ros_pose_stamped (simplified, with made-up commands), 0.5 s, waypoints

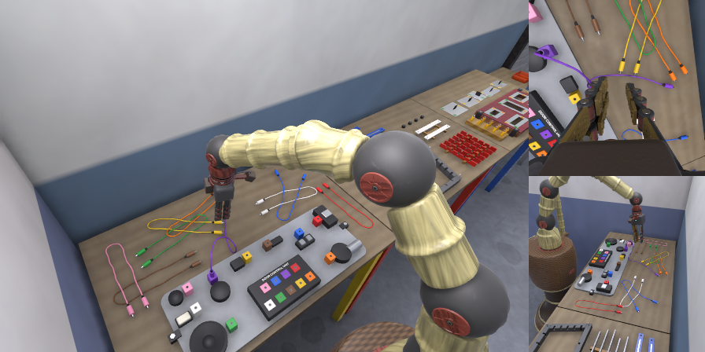R 623 268 1006, 16 2 -99, 98 -9 16, 28. Base. Camera 31 411 1755, 64 -31 -70, -38 -92 6
pose: {position: {x: 0.6228, y: 0.2685, z: 1.0057}, orientation: {x: 0.737, y: 0.672, z: 0.064, w: 0.047}}
gripper: {position: 0.0276}
base: {forward: 0.0000, left: 0.0000, turn_left: 0.000}

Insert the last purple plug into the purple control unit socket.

pose: {position: {x: 0.7336, y: 0.2180, z: 0.9690}, orientation: {x: 0.354, y: 0.934, z: 0.008, w: 0.046}}
base: {forward: 0.0003, left: 0.0000, turn_left: 0.000}
